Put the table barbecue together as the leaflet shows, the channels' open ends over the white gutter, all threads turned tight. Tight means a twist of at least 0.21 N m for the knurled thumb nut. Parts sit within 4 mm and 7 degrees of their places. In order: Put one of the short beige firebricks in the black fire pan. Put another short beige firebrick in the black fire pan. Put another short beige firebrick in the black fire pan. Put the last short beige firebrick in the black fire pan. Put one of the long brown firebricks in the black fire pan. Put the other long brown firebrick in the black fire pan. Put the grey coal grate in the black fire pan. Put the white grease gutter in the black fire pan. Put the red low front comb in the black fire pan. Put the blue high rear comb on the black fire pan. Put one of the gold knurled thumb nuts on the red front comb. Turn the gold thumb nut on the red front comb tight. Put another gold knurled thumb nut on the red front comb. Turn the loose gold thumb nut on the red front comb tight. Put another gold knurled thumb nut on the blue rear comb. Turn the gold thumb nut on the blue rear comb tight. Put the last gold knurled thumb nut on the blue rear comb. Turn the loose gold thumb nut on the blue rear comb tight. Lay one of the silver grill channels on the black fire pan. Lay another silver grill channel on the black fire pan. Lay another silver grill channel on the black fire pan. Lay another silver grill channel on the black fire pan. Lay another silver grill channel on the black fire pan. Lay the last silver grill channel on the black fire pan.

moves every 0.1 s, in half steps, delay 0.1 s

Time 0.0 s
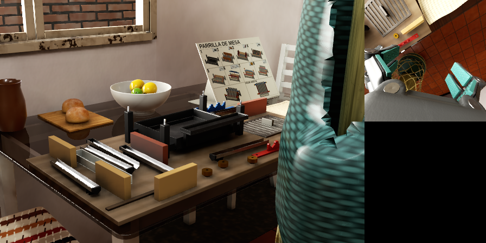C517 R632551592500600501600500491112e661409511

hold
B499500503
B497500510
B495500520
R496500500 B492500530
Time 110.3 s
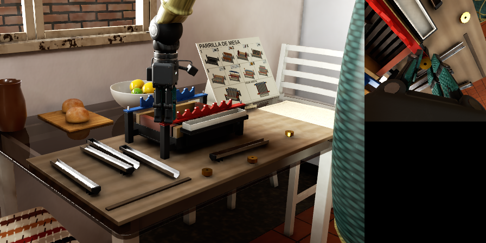C517 R489588543499600500474500403024e541435488

hold
R500500500498500500500
hold
hold
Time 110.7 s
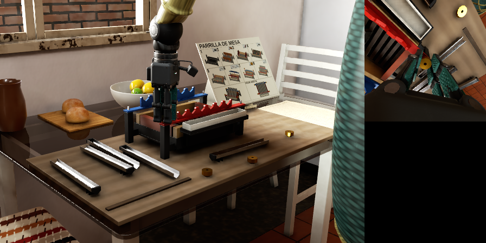C517 R489588543499600500468500405023e542435489

R500500498500500500511
hold
R500498500
hold
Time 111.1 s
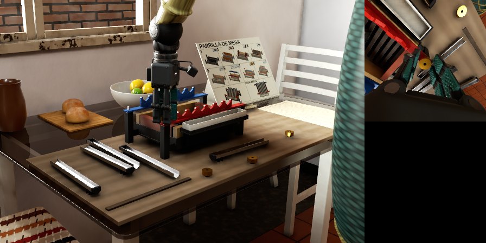C517 R489588542499600500468500405035e541435489

R502500500500488500500
R500500500500452500500
R500500500500416500500
R500500500500398502500
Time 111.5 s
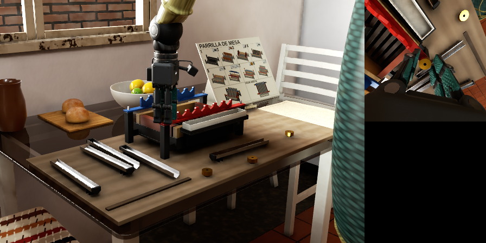C517 R489588542499600500483500401035e543434492

R500498500500392502500e545492572
R500498500500390500500
R500498500500390500500e545502572
R500500500500390502500
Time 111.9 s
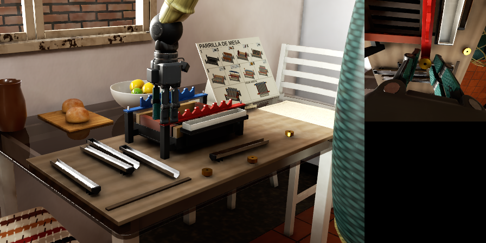C517 R489588543500600500567500426035e554433510

R500498500500390502500
R500498500502390500500e543512570
R498500498502390500500
R500500500500390500500
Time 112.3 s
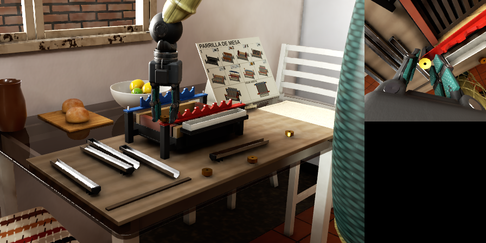C517 R489587543500600500600500500035e563436525

R500500500500390502500
R500500498500390502500e545532570
R500500498500392500500
R498500500500392500500
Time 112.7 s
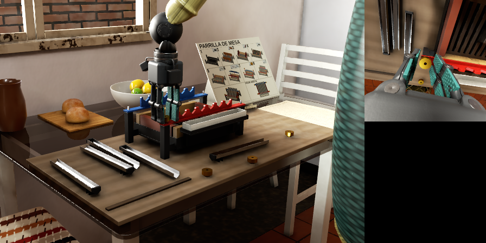C517 R489587542499600500574501567035e570440536

R498500500500390500500e541542564
R500498500502390502500
R502500500502390502500e537544556
R500500498500390500500
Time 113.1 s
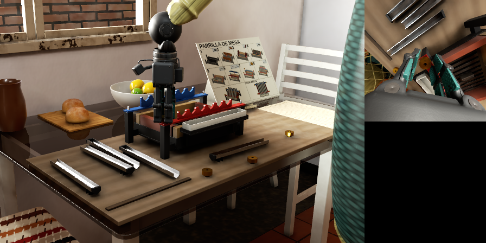C517 R489587543499600500491500600035e581451552

R498500498500390500500
R500500500500390500500e528544543
R502500500502390500500
R500502500502390502500e524544535
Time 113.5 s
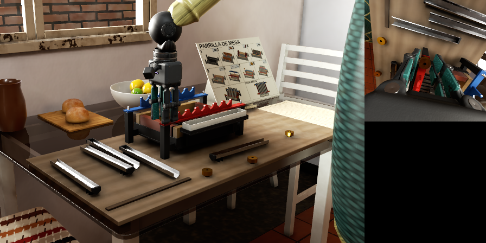C517 R489587542499600500427500568035e585458559

R498500498500390502500
R500500500500392500500e521540529
R500500500502394500500
R500500498500396500500e515536523
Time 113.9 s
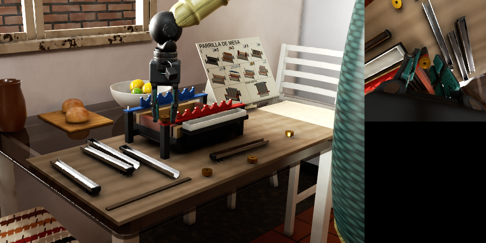C517 R489587542499600500400499492035e590467566

R500500498500394500500
R502502500502394500500e515532521
R502502500502396500500
R500500500500402500500e511528515
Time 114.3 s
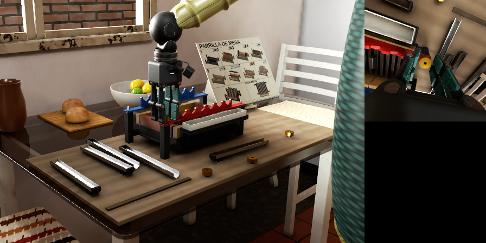C517 R489588542499600500436500424035e593474571

R500500498500412500500
R500500500500444500500
R498498500500478500500
hold
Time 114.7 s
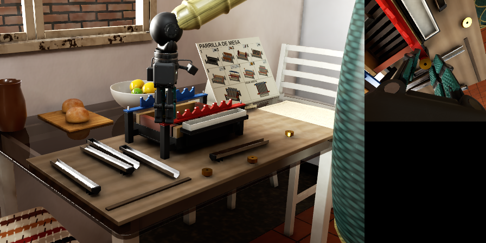C517 R489588542499600500491500400035e595479573

R500500498
hold
hold
R500498498500500500481
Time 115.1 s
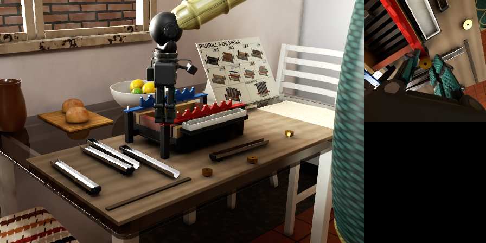C517 R489588542499600500493500400035e595479573

hold
R500500500
R500500500
R500500500500520500500e500500500
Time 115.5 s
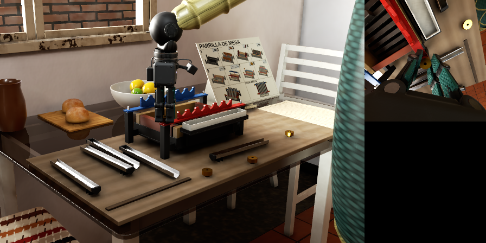C517 R489588542499600500493500400023e595479573

R500500500500556500500
R500500500500586500490e492480490
R498500500500600500500
R498500500498604500500e489472485
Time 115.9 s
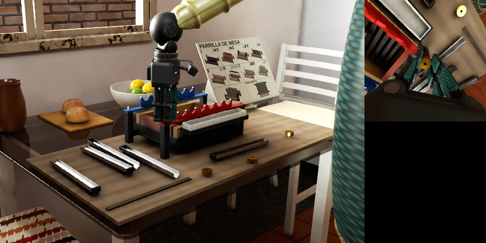C517 R489588542499600500457500410023e594476572

R498500500498606500500e489470483
R498500500500606500500e489468481
R498500500500606500500
R498498500500606500500e485466477
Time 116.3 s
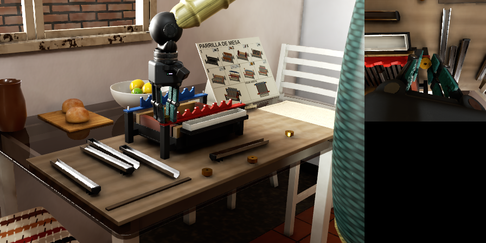C517 R489588542499600500406499467023e591470568

R498498500500608500500
R498498500500610500500e479462471
R498498500500610498500
R498498500500610498500
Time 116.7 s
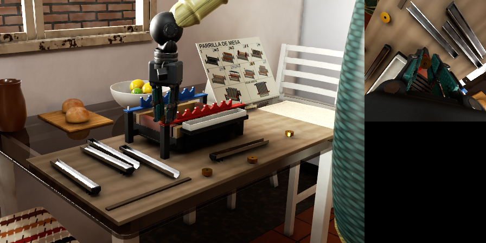C517 R489588542499600500411499546023e588462563

R498498498500610498500e474458461
R498498498500610500500
R500498500498610500500
R500500500498612498500e466458448
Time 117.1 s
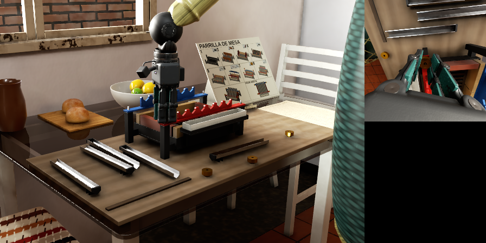C517 R489588542499600500474500597023e582453554

R500500498498612498500
R500500498498610498500e461460440
R500500498500610498500e459462438
R500500498500610498500
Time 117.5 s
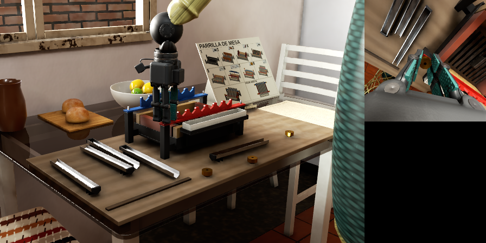C517 R489588543499600500554501584023e574444542

R500500498498610498500
R500500498498610498500e457474432
R500500498500610498500
R500500500500610498500e455482432
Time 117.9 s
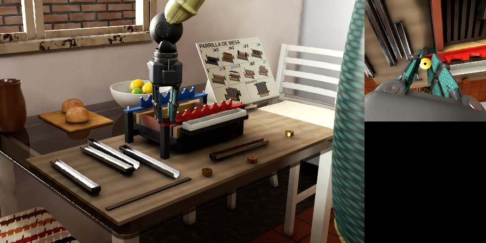C517 R489588543499600499599501516023e565437528

R500500498500610498500
R500500500500610498500
R500500498498610498500e457494430
R500500498498610496500
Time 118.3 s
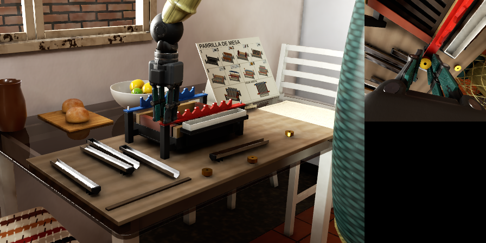C517 R489588543498600500578501438023e556433513

R500500500498610496500e455502430
R500500498500608496500
R500500498500600498500e461508438
R500500498500584498500
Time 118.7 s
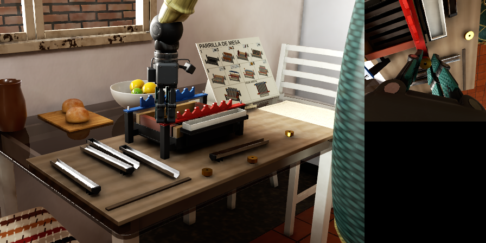C517 R489588543499600500507500400023e547433498

R500500500500548498500
hold
hold
R500500498500500500511
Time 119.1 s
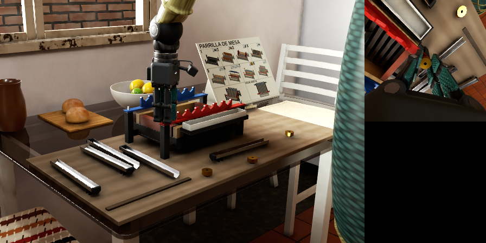C517 R489587543499600500468500405023e543435491

hold
hold
hold
R502500500500490500500
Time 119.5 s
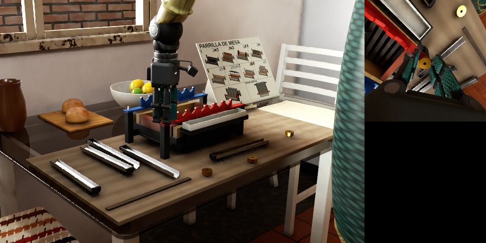C517 R489588542499600500468500405034e543435491

R502500500500454500500
R500500500500420500500
R500500502500400500500e539492566
R500500502500392502500
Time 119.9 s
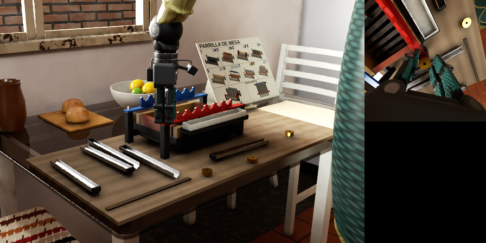C517 R489588542499600500499500400034e546434496

R500498500500390502500
R500498500502390502500e543502568
R498498500502390502500
R500500500500390500500
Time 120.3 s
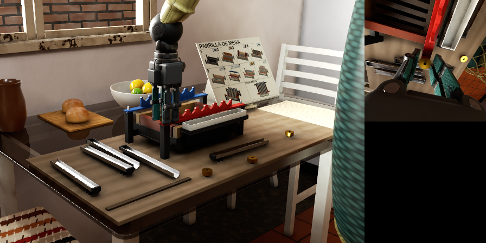C517 R489588543499600500573501432034e555433511

R500500500500390500500e543516572
R500500498500390500500
R500500500500392500500e545524570
R500500500500390502500
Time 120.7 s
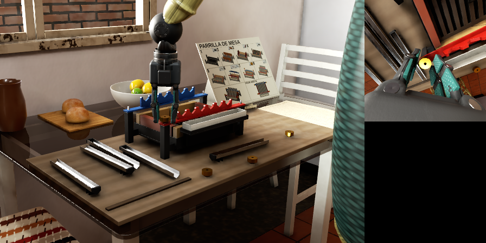C517 R489588543499600500600501508034e564436526

R500500500500390502500e545532570
R500498498502392500500
R498500498502390500500e539540564
R498500498500390502500
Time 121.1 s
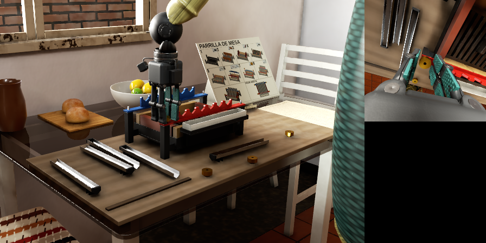C517 R489588542499600500553500585034e575445544

R500500500500390502500
R500500500500390500500e533544554
R498500498502390500500
R498500500502390500500e530546545
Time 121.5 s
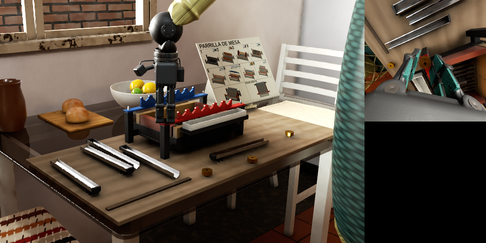C517 R489588542499600500483500598034e581452553

R500500498500390500500
R502500500500390500500
R500500500500392502500e522540533
R500502498500394500500e520542533
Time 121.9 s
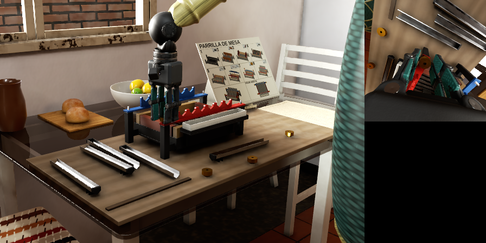C517 R489588543499600500415499553034e587461562

R500500500502394500500
R500502500502396500500e517536523
R500500498500396500500
R502500498500394500500
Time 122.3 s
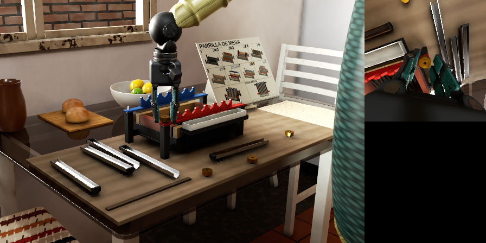C517 R489588542499600500403500477034e591470568

R500498500500394502500e515530519
R500502498500396500500
R500502500500400500500e511530517
R500500500500408500500
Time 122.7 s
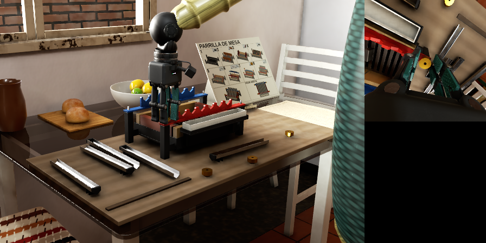C517 R489588542499600500448500414034e593476572

R500500500502436500500
hold
R500500498500494500500
hold
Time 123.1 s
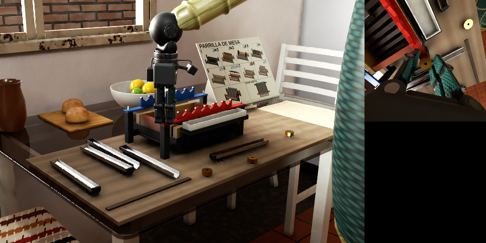C517 R489588542499600500493500400034e595479573

hold
R500500498500502500481
hold
hold
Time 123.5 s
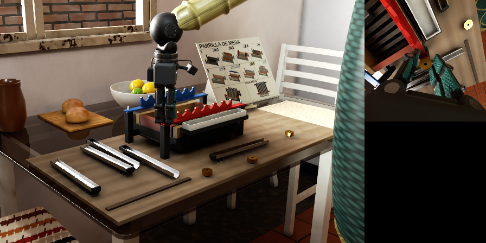C517 R489588542499600500493500400033e595479573

R500498500
hold
R500498500500528500500e502500500
R500498500498568500500
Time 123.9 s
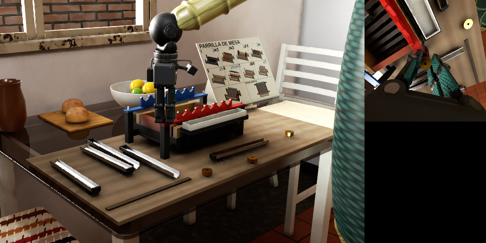C517 R489588542499600500490500400024e594479573

R500498500498594500500e496480492
R500498500500602500500
R500498500500604500500e491470486
R500498500500606500500
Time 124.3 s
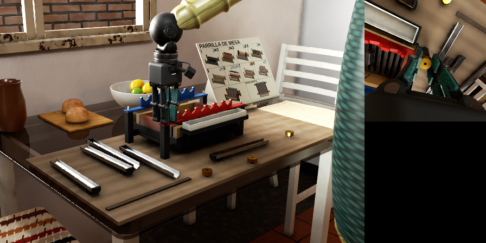C517 R489588542499600500429499430024e593475571

R500498500498606500500e489470481
R498498498498606500500
R498498498500604500500e485468477
R498496498500604500500
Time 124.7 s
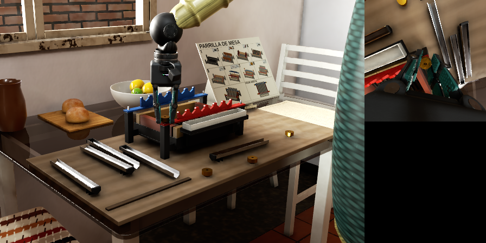C517 R489588542499600500401499512024e590467566

R498496500498606500500e481462473
R498496500498608498500e479460471
R498496500500610498500
R498496498500612498500e474456459
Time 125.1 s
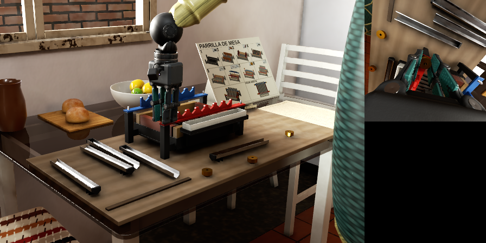C517 R489588542499600499432500573024e587461562

R498496498500612498500
R498498498500610498500e470456455
R500498498500610498500
R500498498500610500500
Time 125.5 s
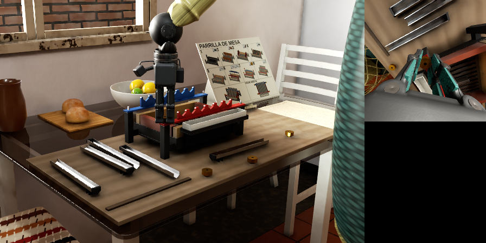C517 R489588542499600500509500600024e580451552

R500498498498610500500e465460442
R500498498498612498500
R500498500498612498500e461466438
R500498498500610498500
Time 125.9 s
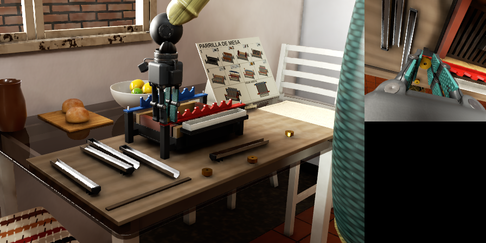C517 R489588543499600499580501560024e572442539

R500498498500610498500e457472432
R500498498500610498500
R500498500500610498500
R500498500500610498500e455484430
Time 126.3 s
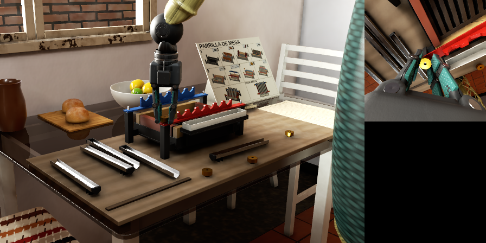C517 R489588543498600499598501481024e564436525

R500500500500610498500
R500500500500610498500
R500500498498610496500e455496430
R500500498498610496500
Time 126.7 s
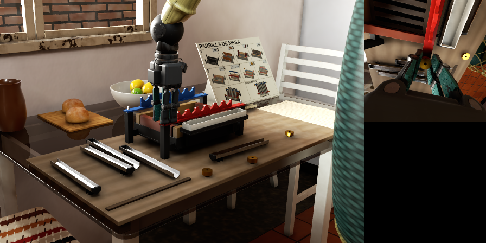C517 R489588543498600500552501414024e554433510

R500500498500606498500
R500500498500598498500e463506438
R500498498500576498500
R500498500500540498500
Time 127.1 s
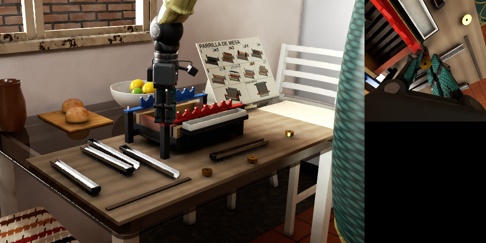C517 R489588543499600500478500402024e546434496

hold
hold
R500498500500500500511
hold
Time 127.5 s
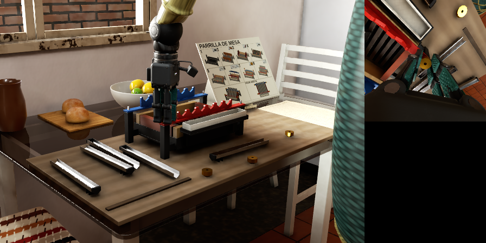C517 R489588543499600500468500405024e543434493

hold
hold
R502500498500496500500
R502500498500466500500
